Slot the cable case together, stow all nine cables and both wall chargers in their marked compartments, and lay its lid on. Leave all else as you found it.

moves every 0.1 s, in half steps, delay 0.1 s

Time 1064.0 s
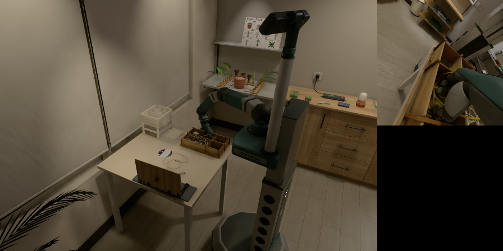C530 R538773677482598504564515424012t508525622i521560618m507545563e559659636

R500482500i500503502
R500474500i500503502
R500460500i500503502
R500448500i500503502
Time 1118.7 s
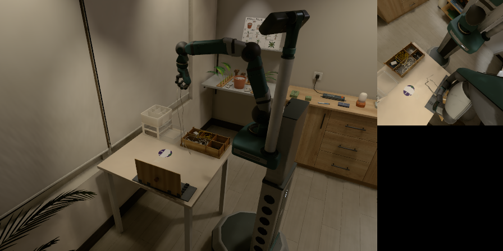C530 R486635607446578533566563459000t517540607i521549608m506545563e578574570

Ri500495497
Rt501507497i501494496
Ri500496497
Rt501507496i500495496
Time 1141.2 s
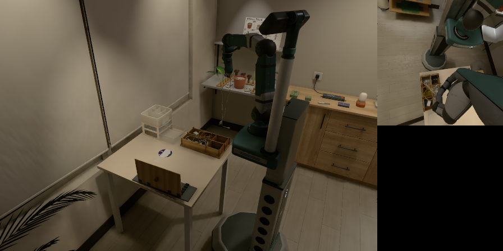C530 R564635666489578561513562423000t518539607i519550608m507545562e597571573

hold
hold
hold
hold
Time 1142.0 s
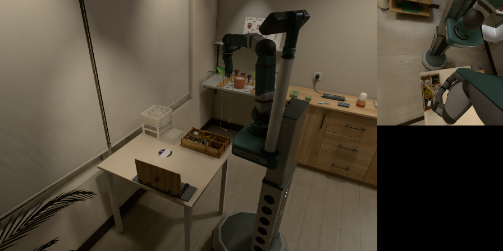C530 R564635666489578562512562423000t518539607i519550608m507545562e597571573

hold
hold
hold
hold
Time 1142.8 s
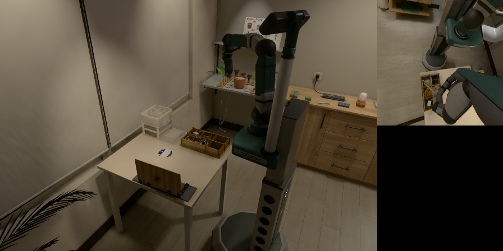C530 R564635666489578562512562423000t518539607i519550608m507545562e597571573

hold
hold
hold
hold
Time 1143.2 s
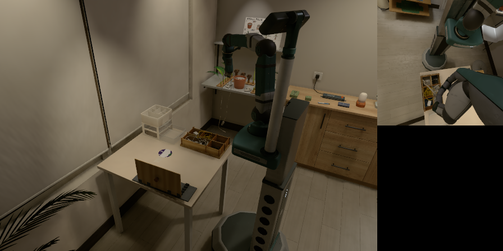C530 R564635666489578562512562423000t518539607i519550608m507545562e597571573

hold
hold
hold
hold
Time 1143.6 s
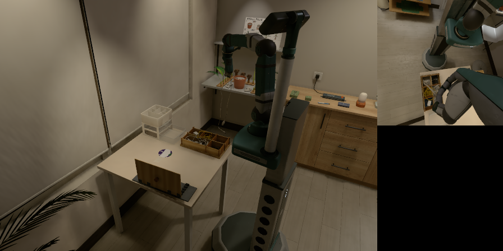C530 R564635666489578562512562423000t518539607i519550608m507545562e597571573

hold
hold
hold
hold
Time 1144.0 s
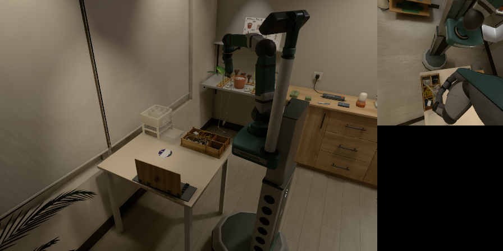C530 R564635666489578562512562423000t518539607i519550608m507545562e597571573

hold
hold
hold
hold
R498522492500498500500
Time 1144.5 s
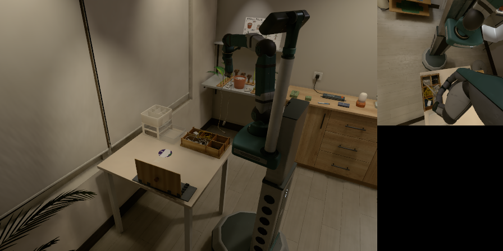C530 R564635666489578562512562423000t518539607i519550608m507545562e597571573

R493544484500496500500
R493556484
R494558490
R497560494500498500500
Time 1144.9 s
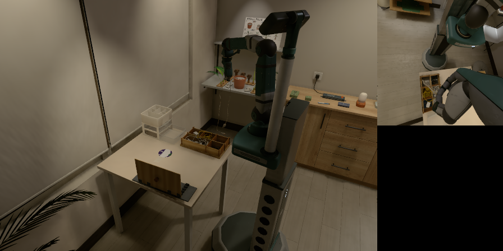C530 R563644663488578561514563423000t518539607i519550608m507545562e597571573

R498560496
R499558497
R499558497
R500560500
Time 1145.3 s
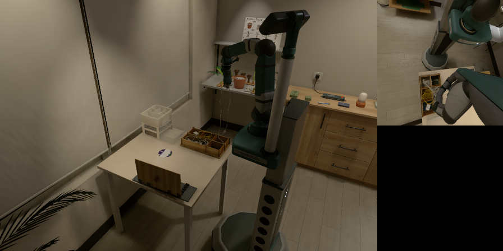C530 R563656663488578561514563423000t518539607i519550608m507545562e596571575

R499560502
R497560501
R497558501500504500500
R496558502500512500500
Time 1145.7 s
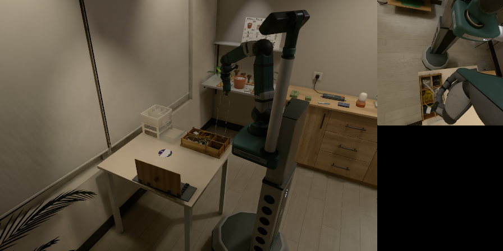C530 R562667663488578561514562423000t518539607i519550608m507545562e594572578

R495558504500522500500
R494560506500528500500
R494558506502532501500
R495558504501544503500
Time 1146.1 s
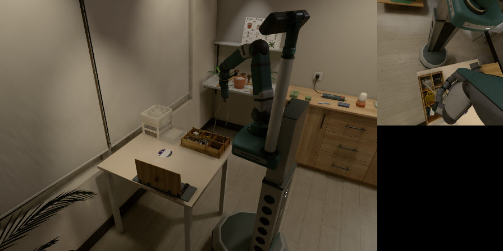C530 R562680664496578562504562422000t518539607i519550608m507545562e591574585

R495558504499558502500
R495560504499576502500
R497560505499590502500
R497556505499596502500
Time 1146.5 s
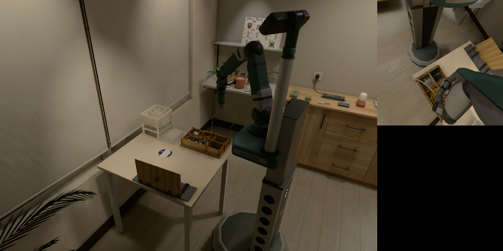C530 R562694665524579557465562429000t518539607i519550608m507545562e585579596

R497552505501590503500
R498534503501558503500
R499512502500524500500
R501500498500504500500
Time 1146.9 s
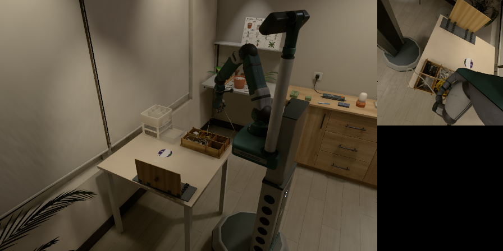C530 R562702665547579538435561454000t518539607i519550608m507545562e582583602

hold
hold
hold
hold
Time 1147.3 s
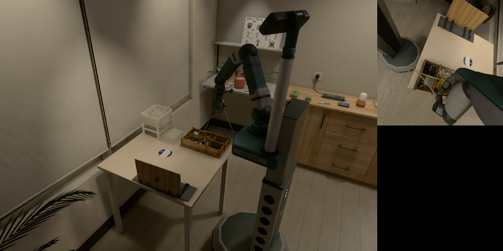C530 R562702665548579537434561456000t518539607i519550608m507545562e582583603

hold
hold
hold
hold
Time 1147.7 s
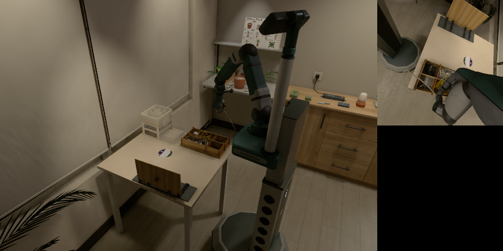C530 R562702665548579537434561456000t518539607i519550608m507545562e582583603

hold
hold
hold
hold
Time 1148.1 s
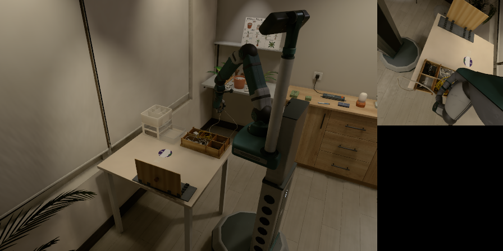C530 R562702665548579537434561456000t518539607i519550608m507545562e582583603

hold
hold
hold
hold
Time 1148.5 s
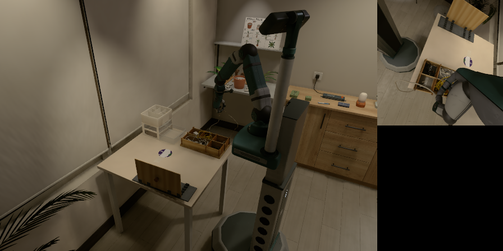C530 R562702665548579537434561456000t518539607i519550608m507545562e582583603

hold
hold
hold
R503510502501540503500
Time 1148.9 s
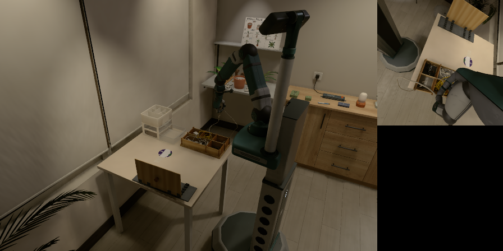C530 R562702665548579537434561456000t518539607i519550608m507545562e582583603

R508520502502580504500
R512526503503600506500
R514526504503600506500
R515526502502598508500
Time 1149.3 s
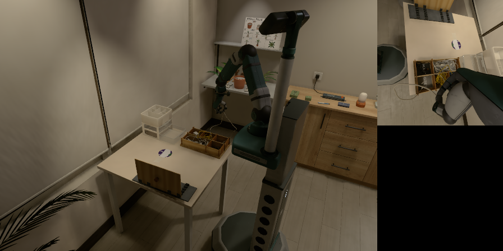C530 R565706664558581509419559497000t518539607i519550608m507545562e582585605

R515526502502600508500
R515526502502600508500
R515526502500600507500
R510528499496600507500
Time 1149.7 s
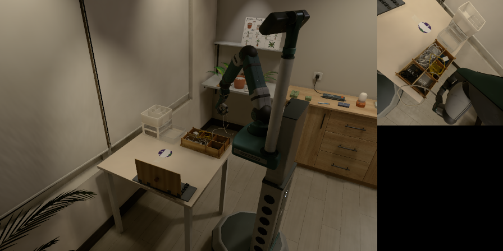C530 R567712663546584471434554552000t517539607i519550608m507545562e584587609

R505528499493600505500
R500530496487600502500
R496532495487598499500
R492534493486598496500
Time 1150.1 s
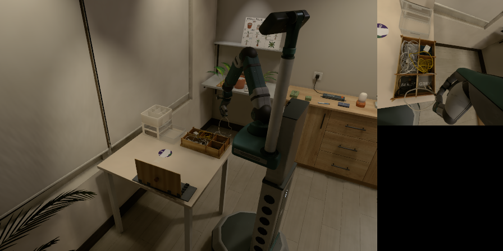C530 R566719661508581442489559580000t517539607i519550608m507545562e585591615

R493532492487598495500
R494532490488598493500
R496532486488600488500
R498530487489600487500
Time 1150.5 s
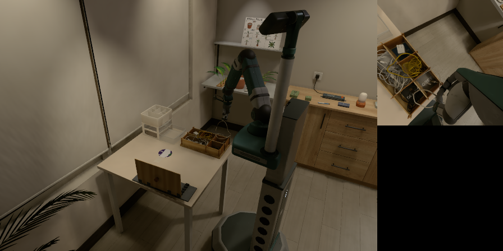C530 R564725660474576441538564566000t517539607i519550608m507545562e585594619

R501530487490598485500
R499530486492598482500
R499528486491598479500
R497528485492596474500
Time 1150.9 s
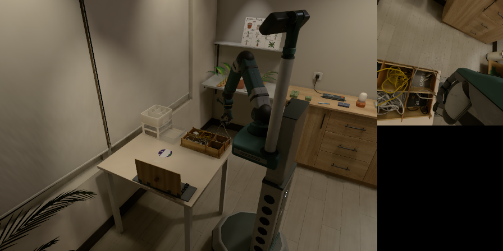C530 R563732658447578468580559512000t517539607i519550608m507545562e583598622

R497528485493596473500
R496528484495596469500t502511494
R494526487498588468500
R496518491499556478500
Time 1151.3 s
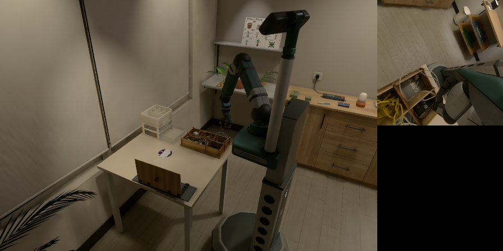C530 R563737656451587497581544460000t517539606i520549607m507545562e580601624

R498508496499522490500
hold
R500498500500500500500
R500500500
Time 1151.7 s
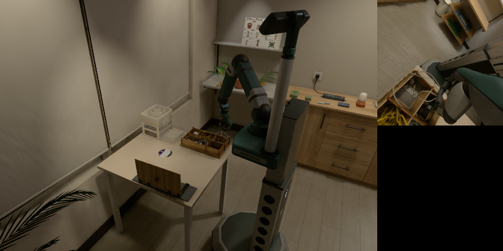C530 R563739655457590504575538447000t517539606i520549607m507545562e577603624

hold
hold
hold
hold
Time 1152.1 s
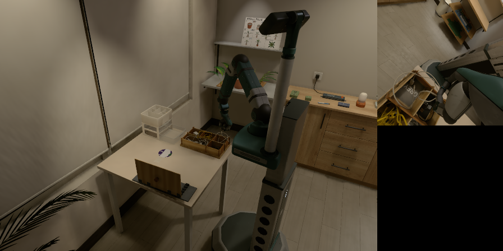C530 R563739655457590504575538447000t517539606i520549607m507545562e577603624

hold
hold
hold
hold
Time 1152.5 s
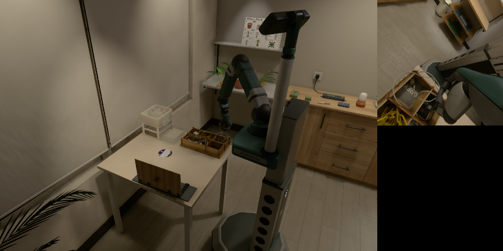C530 R563739655457590504575538447000t517539606i520549607m507545562e577603624

hold
hold
hold
hold
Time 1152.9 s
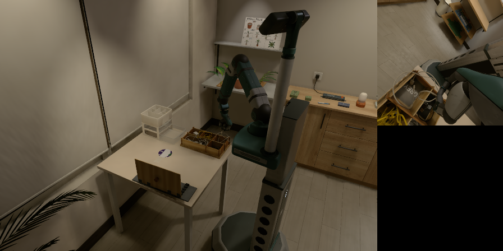C530 R563739655457590504575538447000t517539606i520549607m507545562e577603624

hold
hold
hold
R474492508516500505500
